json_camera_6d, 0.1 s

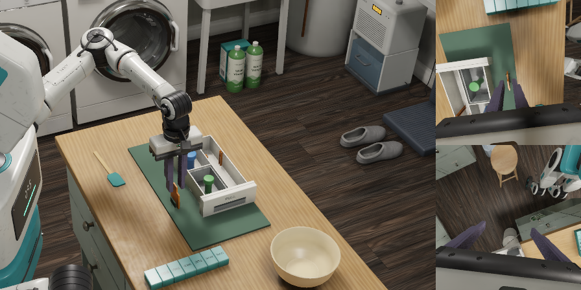R -225 414 1214, -5 78 62, 6 -62 78, 128. L -112 105 1921, -5 78 62, -89 25 -38, 22. Base. Camera 1362, 5 -78 -62
{"right": {"position": [-0.225, 0.414, 1.214], "rotation": [-0.997, -0.071, 0.015, 0.056, -0.621, 0.782], "gripper": 0.128}, "left": {"position": [-0.112, 0.105, 1.921], "rotation": [0.452, 0.573, -0.684, -0.891, 0.250, -0.379], "gripper": 0.022}, "base": [0.000, 0.000, 0.000]}

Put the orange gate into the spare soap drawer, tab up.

{"right": {"position": [-0.225, 0.414, 1.214], "rotation": [-0.997, -0.071, 0.015, 0.056, -0.621, 0.782], "gripper": 0.128}, "left": {"position": [-0.112, 0.108, 1.923], "rotation": [0.451, 0.572, -0.685, -0.891, 0.250, -0.378], "gripper": 0.022}, "base": [0.000, 0.000, 0.000]}
